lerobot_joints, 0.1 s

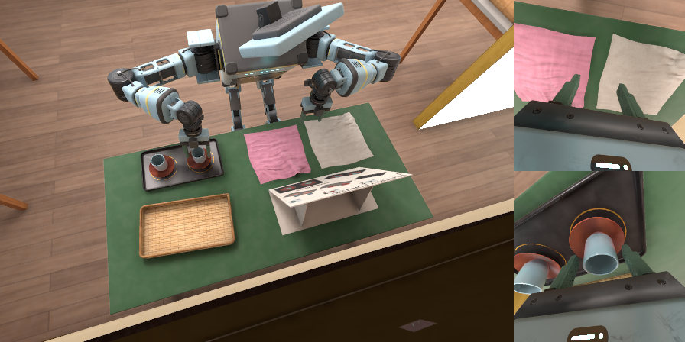R joints 142 75 -95 128 -97 87 -116, 470 -350 63, 29 -6 -95, 19 98 0, 78. L joints 143 40 -85 120 106 -97 78, 437 147 125, 5 0 -100, 5 100 1, 68. Torso joints 248. Base. Camera 989 -262 999, -38 13 -91, 23 97 4
{"right_j1.pos": 141.5, "right_j2.pos": 75.0, "right_j3.pos": -95.3, "right_j4.pos": 128.3, "right_j5.pos": -97.0, "right_j6.pos": 87.3, "right_j7.pos": -116.1, "right_grip.pos": 71, "left_j1.pos": 143.2, "left_j2.pos": 39.9, "left_j3.pos": -85.0, "left_j4.pos": 119.6, "left_j5.pos": 106.0, "left_j6.pos": -96.8, "left_j7.pos": 78.3, "left_grip.pos": 62, "t1.pos": 248.3, "forward.pos": 0.0, "left.pos": 0.0, "turn_left.pos": 0.0}

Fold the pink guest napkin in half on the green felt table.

{"right_j1.pos": 147.9, "right_j2.pos": 74.1, "right_j3.pos": -95.2, "right_j4.pos": 129.1, "right_j5.pos": -91.5, "right_j6.pos": 91.4, "right_j7.pos": -112.8, "right_grip.pos": 41, "left_j1.pos": 141.7, "left_j2.pos": 39.1, "left_j3.pos": -84.1, "left_j4.pos": 120.2, "left_j5.pos": 105.7, "left_j6.pos": -97.0, "left_j7.pos": 68.8, "left_grip.pos": 41, "t1.pos": 248.8, "forward.pos": 0.0, "left.pos": 0.0, "turn_left.pos": 0.0}
